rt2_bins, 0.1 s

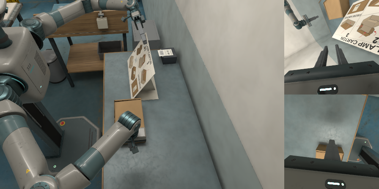R 569 -381 183, 0 0 -100, -100 0 0, 0. L 697 217 361, 21 -88 -42, 21 46 -86, 30. Base. Camera 578 -716 1050, 7 60 -80, 99 -11 1

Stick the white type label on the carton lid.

0 128 128 128 128 128 128 255 128 129 128 127 128 128 195 134 149 128
